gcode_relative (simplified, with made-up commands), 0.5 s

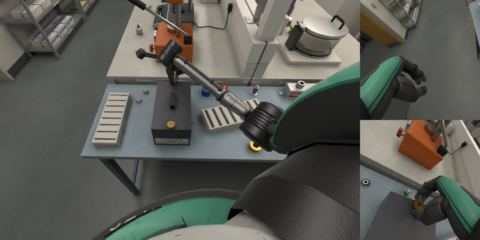R 568 -279 139, 2 1 -100, 77 -64 1, 23, tips 14 27 125, 23 65 125, 6 65 125, -11 43 56, -22 41 51. L 362 430 278, 1 1 -100, -100 0 -1, 9, tips 14 -35 124, 23 -59 126, 6 -59 125, -10 -41 66, -21 -40 59. Base. Head -29 54. Camera 64 -34 630, 51 -28 -81, -48 -88 0

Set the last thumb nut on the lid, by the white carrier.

T1 G91 G1 X0.0 Y0.0 Z0.0 A0.0 B0.0 C0.0 S33.9
T1 M100 (thumb) 0.3 -6.6 -0.8
T1 M100 (index) 0.1 5.4 0.0
T1 M100 (middle) 0.0 5.5 0.1
T1 M100 (ring) 0.2 -1.3 4.1
T1 M100 (little) 0.2 -1.2 3.6
T2 G91 G1 X0.0 Y0.0 Z0.0 A0.0 B0.0 C0.0 S8.4
